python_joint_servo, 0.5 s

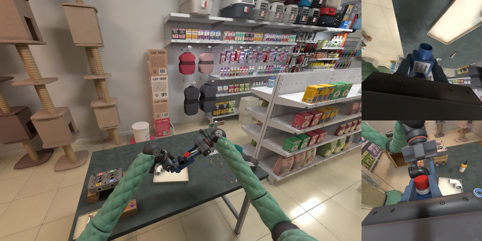R joints 25 30 -8 101 -81 94 -63, 736 -236 275, -7 90 -42, 99 10 7, 32. L joints 36 8 -41 101 51 -86 -31, 740 -171 202, 11 -62 -78, 99 10 6, 49. Torso joints 860. Camera 153 -29 800, 86 -24 -44, -27 -96 0
right.servo_j([0.431, 0.527, -0.137, 1.769, -1.410, 1.643, -1.107])
right.gripper.move(0.032)
left.servo_j([0.627, 0.136, -0.715, 1.760, 0.886, -1.492, -0.537])
left.gripper.move(0.049)
torso.move(0.860)

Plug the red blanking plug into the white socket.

right.servo_j([0.432, 0.527, -0.137, 1.770, -1.408, 1.643, -1.104])
right.gripper.move(0.060)
left.servo_j([0.628, 0.136, -0.717, 1.758, 0.883, -1.494, -0.536])
left.gripper.move(0.039)
